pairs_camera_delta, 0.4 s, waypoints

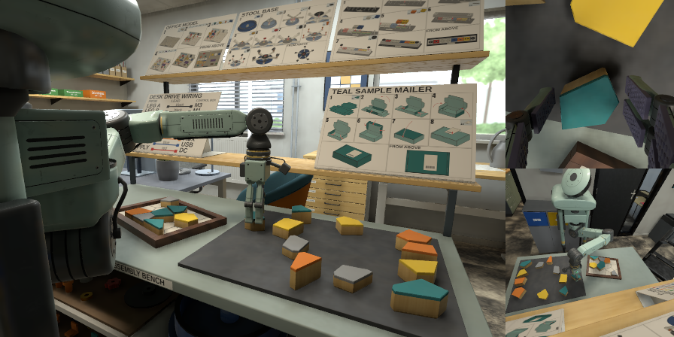R 13 120 780, -1 98 18, -23 17 -96, 71. Base. Camera 310, 1 -98 -18

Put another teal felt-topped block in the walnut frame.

position x=+0 y=+1 z=+0 grip=-49 | base forward=+0 left=+0 turn_left=+0.0
